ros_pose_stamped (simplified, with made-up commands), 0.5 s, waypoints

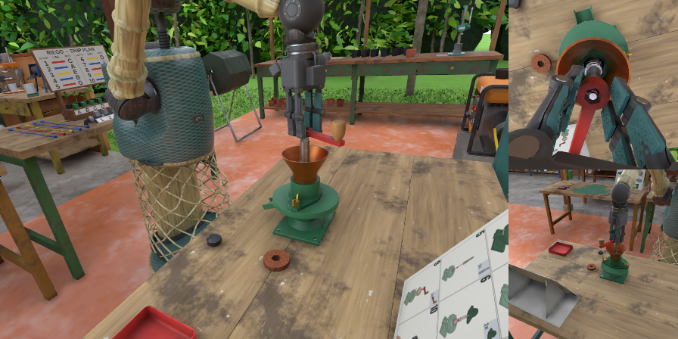R 860 -194 262, 3 -1 -100, 30 95 0, 34. Base. Camera 1207 -730 453, -63 66 -41, 74 66 -8
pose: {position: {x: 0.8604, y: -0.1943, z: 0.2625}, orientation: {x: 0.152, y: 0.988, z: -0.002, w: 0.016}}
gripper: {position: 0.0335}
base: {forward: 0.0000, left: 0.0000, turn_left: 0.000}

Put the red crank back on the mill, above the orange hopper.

pose: {position: {x: 0.8592, y: -0.1947, z: 0.2608}, orientation: {x: 0.147, y: 0.989, z: -0.002, w: 0.017}}
gripper: {position: 0.0001}
base: {forward: -0.0001, left: 0.0000, turn_left: 0.000}
